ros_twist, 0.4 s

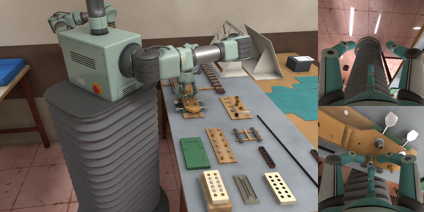R 408 -133 55, 0 0 -100, -73 -68 0, 31, tips 0 -24 132, 20 11 132, -20 12 132. L 380 373 188, 0 -1 -100, 98 -18 0, 80, tips 0 48 147, 42 -24 146, -41 -24 146. Base. Camera -516 -736 709, 64 54 -55, 64 -77 -2

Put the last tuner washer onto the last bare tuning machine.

right_twist: {linear: {x: 0.073, y: -0.181, z: 0.033}, angular: {x: 0.00, y: 0.00, z: -1.19}}
right_gripper: {position: 0.030}
right_thumb: {thumb_x: 0.000, thumb_y: 0.000, thumb_z: 0.000}
right_index: {index_x: 0.000, index_y: 0.000, index_z: 0.000}
right_middle: {middle_x: 0.000, middle_y: 0.000, middle_z: 0.000}
left_twist: {linear: {x: 0.000, y: 0.001, z: 0.000}, angular: {x: 0.00, y: 0.00, z: 0.00}}
left_gripper: {position: 0.080}
left_thumb: {thumb_x: 0.000, thumb_y: 0.000, thumb_z: 0.000}
left_index: {index_x: 0.000, index_y: 0.000, index_z: 0.000}
left_middle: {middle_x: 0.000, middle_y: 0.000, middle_z: 0.000}
cmd_vel: {linear: {x: 0.000, y: 0.000}, angular: {z: 0.000}}
